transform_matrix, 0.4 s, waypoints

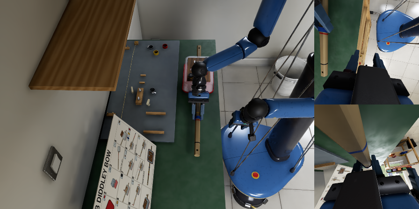R 459 26 51, 17 65 -74, -97 26 1, 29. L 310 132 91, 9 -30 -95, -95 25 -17, 44. Base. Camera 687 723 1142, -4 -60 -80, -98 16 -8
right matrix: -0.199 -0.965 0.170 0.459 -0.717 0.261 0.647 0.026 -0.669 0.007 -0.744 0.051; gripper: 0.029
left matrix: -0.289 -0.953 0.093 0.310 -0.922 0.250 -0.296 0.132 0.258 -0.171 -0.951 0.091; gripper: 0.044
base: 0.000 0.000 0.000

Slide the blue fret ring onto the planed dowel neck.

right matrix: -0.196 -0.963 0.183 0.439 -0.720 0.268 0.641 -0.047 -0.666 -0.006 -0.746 0.050; gripper: 0.023
left matrix: -0.287 -0.952 0.102 0.310 -0.924 0.248 -0.291 0.132 0.252 -0.178 -0.951 0.091
base: 0.001 -0.001 0.000
